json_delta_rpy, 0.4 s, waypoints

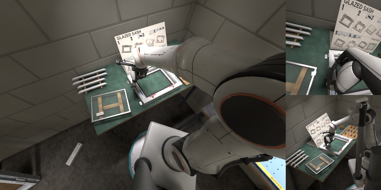R 381 368 102, -35 4 -94, 89 32 -32, 28, tips 22 33 177, 22 101 178, 9 64 89, -14 60 80, -31 60 72. Base. Camera 3 179 698, 46 15 -87, 32 -95 0

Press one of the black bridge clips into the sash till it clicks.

{"arm": {"position": {"x": -4.4, "y": 1.3, "z": -0.6}, "rotation": {"roll": -4.2, "pitch": -3.5, "yaw": -24.9}, "grip": 0.10, "thumb": {"thumb_x": 1.8, "thumb_y": 12.0, "thumb_z": -2.0}, "index": {"index_x": 1.0, "index_y": -10.7, "index_z": -2.0}, "middle": {"middle_x": 0.0, "middle_y": 0.1, "middle_z": 0.0}, "ring": {"ring_x": -0.3, "ring_y": 0.4, "ring_z": -0.6}, "little": {"little_x": 0.7, "little_y": -0.1, "little_z": 0.1}}, "base": {"forward": -0.2, "left": 0.0, "turn_left": 0.0}}
